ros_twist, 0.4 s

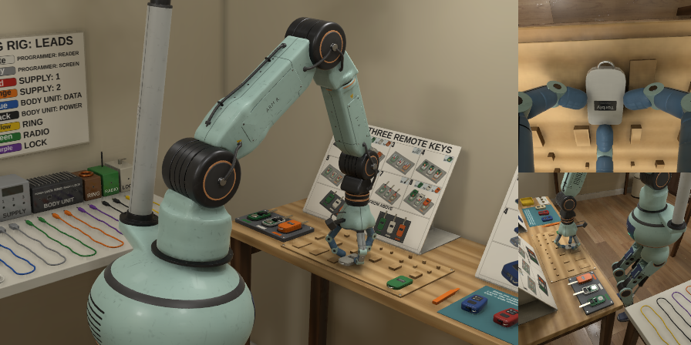R 432 138 9, 1 0 -100, 24 97 0, 39, tips 0 -28 133, 24 15 133, -23 13 131. Base. Camera -509 -1327 770, 40 87 -30, 91 -41 2

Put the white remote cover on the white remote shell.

twist: {linear: {x: -0.034, y: 0.151, z: 0.059}, angular: {x: 0.00, y: 0.00, z: 0.01}}
gripper: {position: 0.024}
thumb: {thumb_x: 0.000, thumb_y: 0.000, thumb_z: 0.000}
index: {index_x: 0.001, index_y: -0.003, index_z: -0.001}
middle: {middle_x: 0.000, middle_y: 0.001, middle_z: 0.002}
cmd_vel: {linear: {x: 0.000, y: 0.000}, angular: {z: 0.000}}
